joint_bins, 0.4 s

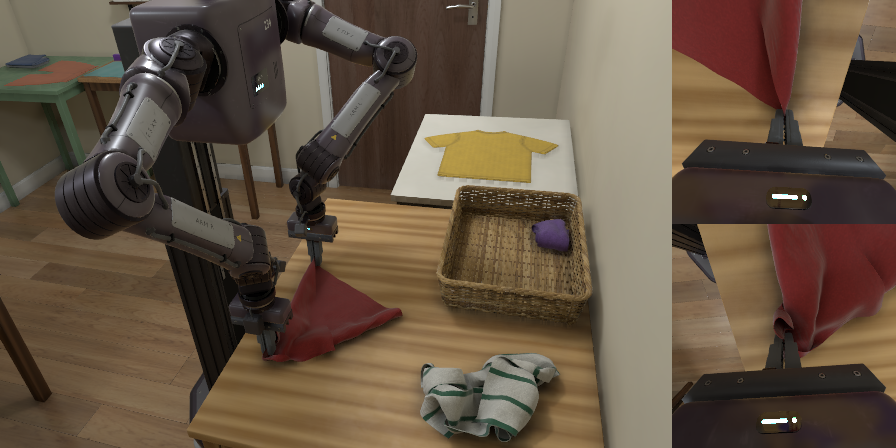R joints 60 76 -125 122 -32 -36 29, 195 -293 23, 0 0 -100, 100 0 0, 2. L joints 72 0 -131 108 -55 -29 105, 194 7 24, 0 0 -100, -100 0 0, 2. Torso joints 816. Base. Camera 621 -984 820, -29 79 -54, 95 30 -8

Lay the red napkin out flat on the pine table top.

128 128 128 128 128 128 128 84 128 128 128 128 128 128 128 83 128 128 128 128
